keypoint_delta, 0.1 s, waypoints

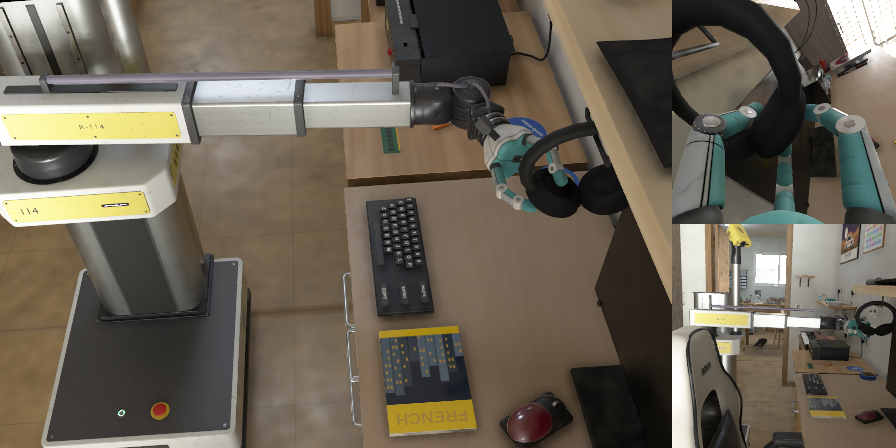R 284 848 797, 37 0 -93, -37 92 -15, 48, tips 0 -34 148, 26 15 148, -26 16 148. Camera 1204, -4 75 66, 100 5 0

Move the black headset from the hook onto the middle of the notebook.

R500500501493515496505486502t500505498i496497497m503497497
